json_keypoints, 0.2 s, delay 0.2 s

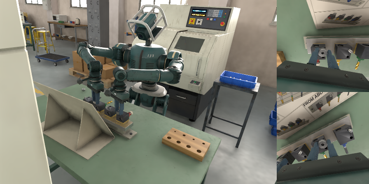R 532 -105 123, 1 0 -100, -42 -91 0, 28. L 568 71 124, 1 0 -100, -42 -91 0, 28. Base. Camera 1327 496 631, -84 -35 -41, -41 91 6
{"right": {"points": [530.8, -105.0, 242.7, 541.5, -83.2, 122.7, 521.6, -126.8, 122.6]}, "left": {"points": [567.1, 70.7, 243.6, 557.8, 49.0, 123.5, 578.0, 92.5, 123.7]}, "base": [0.0, 0.0, 0.000]}

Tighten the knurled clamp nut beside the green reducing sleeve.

{"right": {"points": [531.7, -106.5, 242.6, 542.3, -104.6, 122.6, 522.7, -108.5, 122.5]}, "left": {"points": [567.3, 71.5, 243.6, 557.9, 69.2, 123.6, 577.5, 72.9, 123.7]}, "base": [0.3, 0.2, 0.000]}
